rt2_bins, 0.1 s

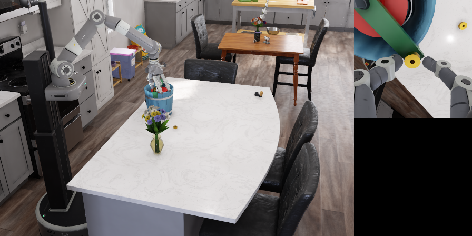R 635 117 248, 0 -1 -100, 64 -76 0, 32, tips 0 -29 175, 30 125 157, 0 26 178, -30 122 160. Base. Camera 918 -2247 1234, -5 89 -46, 100 5 -1

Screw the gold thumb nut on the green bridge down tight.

0 128 128 129 129 128 167 201 128 128 128 128 128 128 128 128 128 128 128 128 128 128 128
